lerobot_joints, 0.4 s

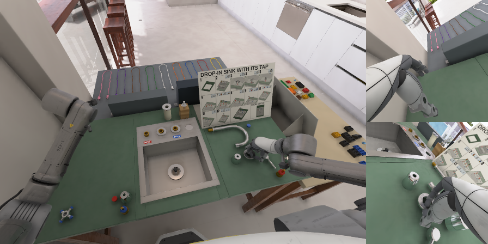R joints -7 77 -42 117 32 -21 26, 420 -424 862, 0 0 -100, 86 51 0, 1, tips 18 37 122, 20 60 123, 7 48 68, -11 46 60. L joints 28 27 -20 102 9 -91 47, 681 303 1004, 0 0 -100, -94 -33 0, 91, tips 10 2 133, 26 -105 135, 7 -105 135, -11 -43 71. Torso joints 865. Base. Head -12 50. Camera 130 -18 1559, 63 -13 -77, -21 -98 0
{"right_j1.pos": -6.8, "right_j2.pos": 77.5, "right_j3.pos": -41.5, "right_j4.pos": 117.0, "right_j5.pos": 32.3, "right_j6.pos": -20.8, "right_j7.pos": 26.3, "right_grip.pos": 1, "right_thumb_x.pos": 17.5, "right_thumb_y.pos": 37.3, "right_thumb_z.pos": 121.8, "right_index_x.pos": 20.3, "right_index_y.pos": 60.2, "right_index_z.pos": 123.1, "right_middle_x.pos": 7.1, "right_middle_y.pos": 48.4, "right_middle_z.pos": 67.8, "right_ring_x.pos": -11.3, "right_ring_y.pos": 46.4, "right_ring_z.pos": 60.4, "left_j1.pos": 27.5, "left_j2.pos": 27.0, "left_j3.pos": -19.5, "left_j4.pos": 101.8, "left_j5.pos": 9.4, "left_j6.pos": -90.6, "left_j7.pos": 46.6, "left_grip.pos": 87, "left_thumb_x.pos": 10.0, "left_thumb_y.pos": 2.1, "left_thumb_z.pos": 133.4, "left_index_x.pos": 26.0, "left_index_y.pos": -104.5, "left_index_z.pos": 135.3, "left_middle_x.pos": 7.1, "left_middle_y.pos": -105.1, "left_middle_z.pos": 135.4, "left_ring_x.pos": -10.6, "left_ring_y.pos": -43.4, "left_ring_z.pos": 71.4, "t1.pos": 864.8, "forward.pos": 0.0, "left.pos": 0.0, "turn_left.pos": 0.0, "pan.pos": -12.0, "tilt.pos": 50.0}

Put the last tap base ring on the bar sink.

{"right_j1.pos": 2.7, "right_j2.pos": 82.0, "right_j3.pos": -44.8, "right_j4.pos": 125.6, "right_j5.pos": 38.4, "right_j6.pos": -28.6, "right_j7.pos": 26.1, "right_grip.pos": 0, "right_thumb_x.pos": 17.6, "right_thumb_y.pos": 40.4, "right_thumb_z.pos": 120.6, "right_index_x.pos": 19.9, "right_index_y.pos": 56.1, "right_index_z.pos": 121.0, "right_middle_x.pos": 7.1, "right_middle_y.pos": 48.4, "right_middle_z.pos": 67.7, "right_ring_x.pos": -11.6, "right_ring_y.pos": 46.7, "right_ring_z.pos": 60.4, "left_j1.pos": 27.6, "left_j2.pos": 27.0, "left_j3.pos": -19.5, "left_j4.pos": 101.6, "left_j5.pos": 9.4, "left_j6.pos": -90.5, "left_j7.pos": 46.6, "left_grip.pos": 87, "left_thumb_x.pos": 9.9, "left_thumb_y.pos": 2.1, "left_thumb_z.pos": 133.3, "left_index_x.pos": 25.9, "left_index_y.pos": -105.1, "left_index_z.pos": 135.3, "left_middle_x.pos": 7.1, "left_middle_y.pos": -105.7, "left_middle_z.pos": 135.4, "left_ring_x.pos": -10.6, "left_ring_y.pos": -43.4, "left_ring_z.pos": 71.4, "t1.pos": 864.8, "forward.pos": 0.1, "left.pos": 0.0, "turn_left.pos": 0.0, "pan.pos": -12.2, "tilt.pos": 49.8}
